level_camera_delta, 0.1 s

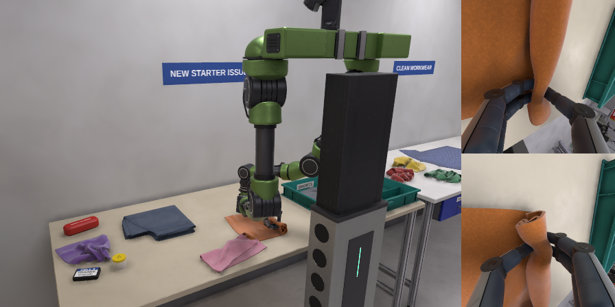R 145 773 1607, 50 82 29, 70 -58 42, 10, tips 0 -12 143, 12 15 147, -12 16 146. L 223 772 1453, 49 82 29, 71 -57 42, 7, tips 0 13 144, 12 -11 145, -12 -10 145. Base. Camera 815, 0 28 96, 100 0 0

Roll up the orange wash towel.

R497506498506500490490t500506498i500493497m500493497 L498507499506500490493t500492497i500505498m500504499
